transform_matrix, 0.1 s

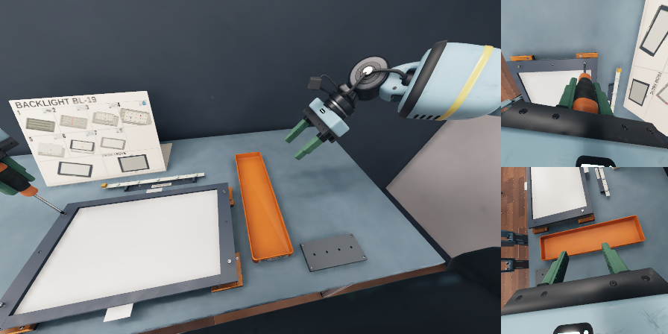R 516 -196 215, 1 64 -76, 100 0 1, 62. L 522 474 194, 1 -1 -100, 96 -27 1, 29. Base. Head -10 45. Camera 181 -15 493, 70 -13 -70, -18 -98 0
right matrix: -0.008 1.000 0.007 0.516 0.765 0.001 0.644 -0.196 0.644 0.010 -0.765 0.215; gripper: 0.062
left matrix: 0.270 0.963 0.011 0.522 0.963 -0.270 -0.006 0.474 -0.003 0.012 -1.000 0.194; gripper: 0.029
base: 0.000 0.000 0.000
head: -0.178 0.780

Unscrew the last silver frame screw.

right matrix: -0.008 1.000 0.007 0.516 0.765 0.001 0.644 -0.195 0.644 0.010 -0.765 0.215
left matrix: -0.209 0.978 0.008 0.523 0.978 0.209 -0.010 0.474 -0.011 0.006 -1.000 0.192; gripper: 0.000
